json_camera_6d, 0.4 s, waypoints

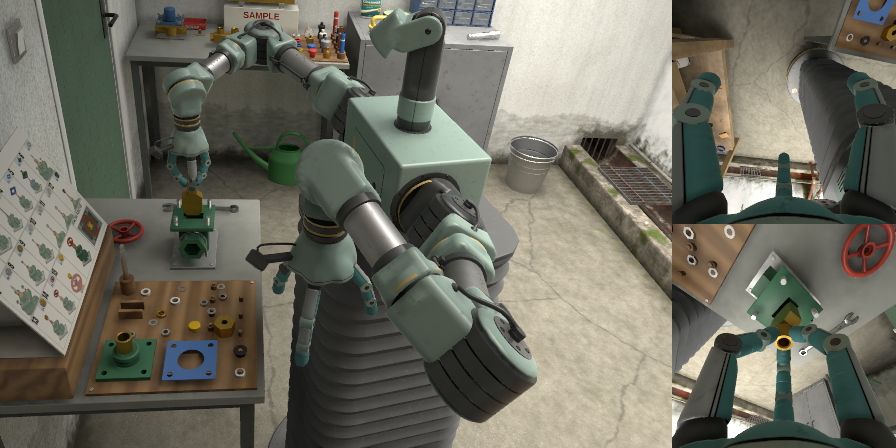R -349 -100 1436, -8 81 58, -33 -57 75, 15, tips 0 -15 146, 13 7 146, -14 8 146. L -27 131 859, -9 82 57, -73 -44 52, 142, tips 0 82 147, 71 -41 147, -71 -41 147. Base. Camera 967, 9 -81 -57
{"right": {"position": [-0.349, -0.100, 1.436], "rotation": [-0.939, 0.130, -0.318, -0.334, -0.566, 0.754], "gripper": 0.015, "thumb": [0.000, -0.015, 0.146], "index": [0.013, 0.007, 0.146], "middle": [-0.014, 0.008, 0.146]}, "left": {"position": [-0.027, 0.131, 0.859], "rotation": [-0.681, 0.371, -0.631, -0.727, -0.444, 0.524], "gripper": 0.142, "thumb": [0.000, 0.082, 0.147], "index": [0.071, -0.041, 0.147], "middle": [-0.071, -0.041, 0.147]}, "base": [0.000, 0.000, 0.000]}

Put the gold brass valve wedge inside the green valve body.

{"right": {"position": [-0.351, -0.077, 1.455], "rotation": [-0.943, 0.124, -0.310, -0.324, -0.566, 0.758], "gripper": 0.000, "thumb": [0.000, 0.007, 0.133], "index": [-0.012, -0.009, 0.126], "middle": [0.013, -0.008, 0.126]}, "left": {"position": [-0.027, 0.131, 0.859], "rotation": [-0.681, 0.372, -0.630, -0.727, -0.445, 0.523], "gripper": 0.142, "thumb": [0.000, 0.082, 0.147], "index": [0.071, -0.041, 0.147], "middle": [-0.071, -0.041, 0.147]}, "base": [0.000, 0.000, 0.000]}
